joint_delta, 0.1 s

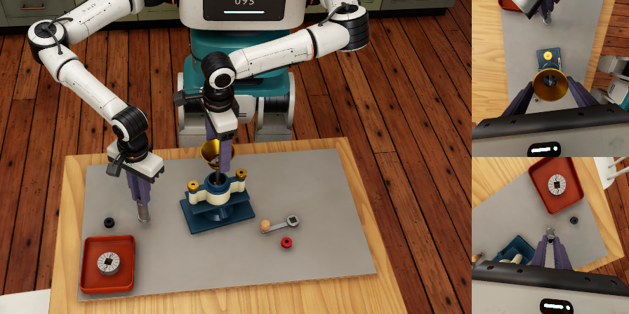R joints 85 49 -95 94 -94 81 -100, 489 -262 133, 0 0 -100, -55 -83 0, 17. L joints 106 -2 -102 76 -71 82 3, 445 -70 246, 0 0 -100, -95 -31 0, 84. Torso joints 387. Base. Camera 1342 -95 1254, -66 5 -75, 4 100 3

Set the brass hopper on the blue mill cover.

R501501501502500501501483 L469498478508474468508490 B500500500
